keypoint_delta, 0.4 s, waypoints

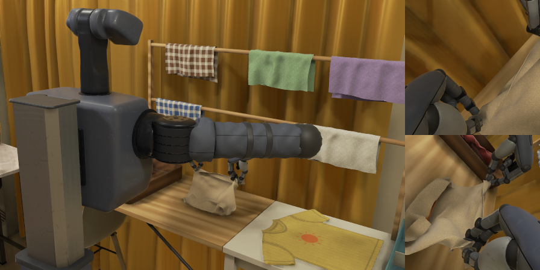R 154 559 1352, 12 98 15, -79 0 61, 0, tips 17 43 122, 24 58 126, 6 55 124, -10 43 56, -22 42 50. L 0 558 1461, 15 98 12, -77 19 -61, 0, tips 15 -40 123, 17 -53 124, 7 -45 63, -10 -43 56, -22 -42 51. Base. Camera 680, 1 28 96, 100 -4 0

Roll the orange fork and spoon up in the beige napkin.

R466497450513495517513495517t500514494i498489496m500492496r500500500l500500500 L468496456508499506508498505t502490496i502510496m500500500r500500500l500500500 B500500500
